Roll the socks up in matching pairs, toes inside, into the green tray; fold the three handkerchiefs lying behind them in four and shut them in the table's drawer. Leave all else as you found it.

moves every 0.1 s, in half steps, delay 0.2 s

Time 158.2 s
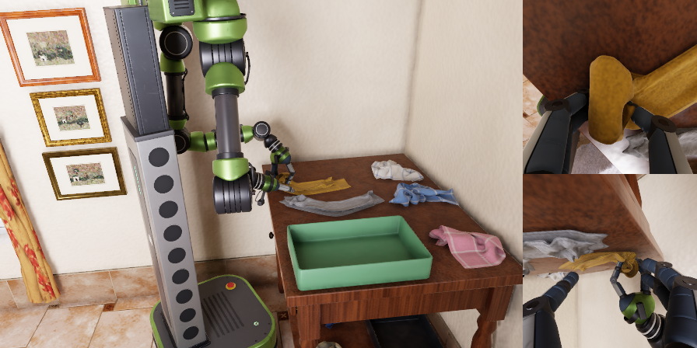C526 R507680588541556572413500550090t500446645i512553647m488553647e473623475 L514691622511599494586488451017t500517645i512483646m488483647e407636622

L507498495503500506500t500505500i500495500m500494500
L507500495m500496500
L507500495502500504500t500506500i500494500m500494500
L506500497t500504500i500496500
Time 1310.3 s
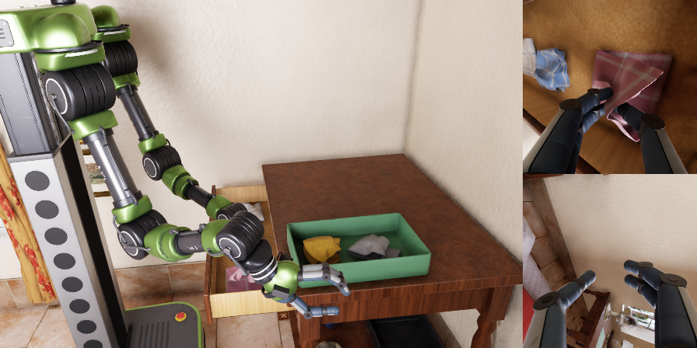C526 R528645400594532486533406507040t500471646i512528646m488528647e416639458 L474713513506586550511550414000t500505645i512496647m488497647e407633556

L498502502
L498506502
L498510502
L500512502500498498500
L500514502
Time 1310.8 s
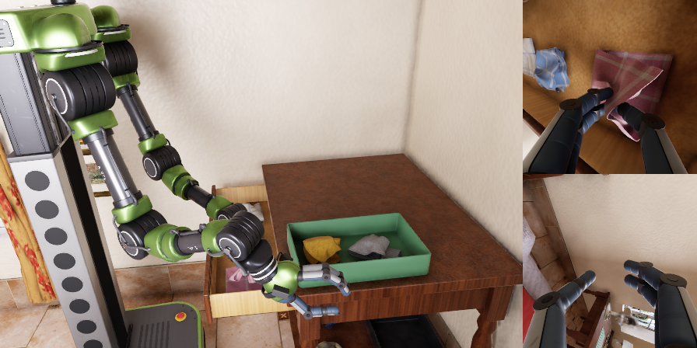C526 R528645400594532486533406507040t500471646i512528646m488528647e416639458 L474714513506586550511550414000t500505645i512496647m488497647e407633556

L500516502
L498518502
L498518502
L498516502
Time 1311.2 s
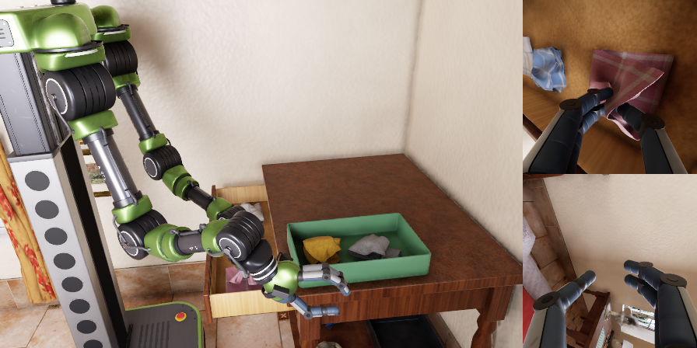C526 R528645400594532486533406507040t500471646i512528646m488528647e416639458 L474716513506586551512550414000t500505645i512496647m488497647e407632555

L497516504
L498516502
L498516502
L500514502
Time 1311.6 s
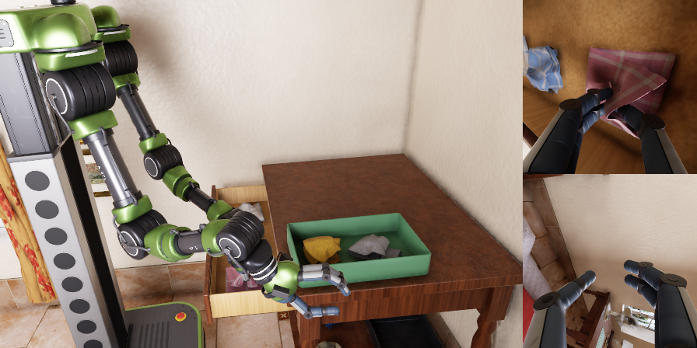C526 R528645400594532486533406507040t500471646i512528646m488528647e416639458 L474719514506586551512550414000t500505645i512496647m488497647e408632555

L500510502
L500506502
hold
hold
